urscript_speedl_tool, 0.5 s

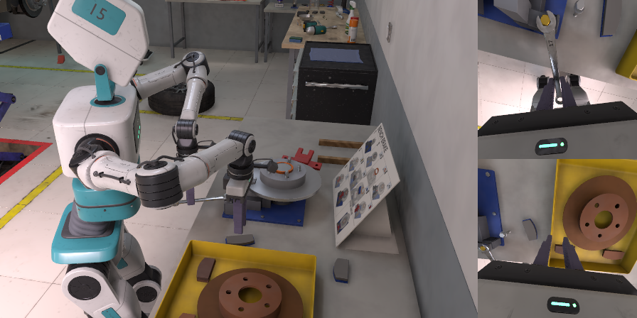R 6 757 1028, 0 100 1, -23 0 -97, 28. L -162 830 1274, 0 100 -2, 21 -2 -98, 16. Base. Camera 909, 0 47 88, 100 0 0

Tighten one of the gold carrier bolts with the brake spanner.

speedl(in_tool([0.000, 0.000, 0.000, 0.00, 0.00, 0.00]), a=5) # right
rq_move(198) # right
speedl(in_tool([0.042, -0.141, 0.001, -0.01, 0.01, 1.07]), a=5) # left
rq_move(254) # left
set_base([0.000, 0.000, 0.000])
